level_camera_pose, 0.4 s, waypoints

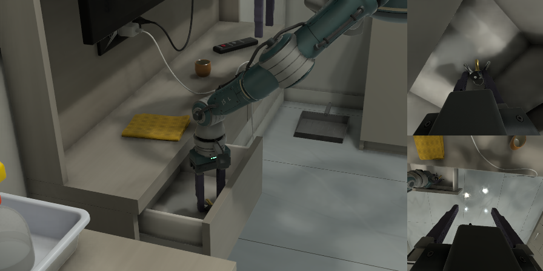R 128 413 1330, 0 100 0, 36 0 93, 80. L -7 747 1104, -2 100 -1, 91 2 41, 36. Camera 762, -1 46 89, 100 3 0
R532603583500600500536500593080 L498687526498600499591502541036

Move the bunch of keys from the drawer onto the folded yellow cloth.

L496652529494600507588502547026
